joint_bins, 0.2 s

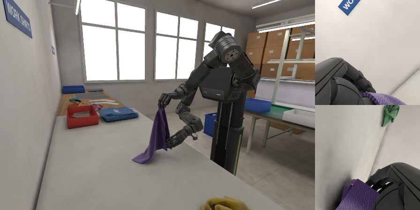R joints 28 0 -71 85 -38 -77 9, 508 56 80, 62 -60 -50, 70 72 0, 58, tips 12 4 105, 18 75 106, 3 75 105, -11 75 102, -23 76 91. L joints 123 9 -137 117 31 -76 132, 567 43 303, 57 8 -82, -82 0 -57, 0, tips 13 -35 103, 17 -47 105, 3 -48 104, -10 -43 102, -23 -45 92. Torso joints 792. Base. Camera 988 724 514, -49 -84 -24, -87 50 3

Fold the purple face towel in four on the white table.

122 131 137 131 123 135 123 184 128 128 128 128 127 128 128 128 128 128 127 128 128 127 128 128 128 128 128 128 128 128 0 128 128 128 128 128 128 128 128 128 128 128 128 128 128 128 128 128 128 128
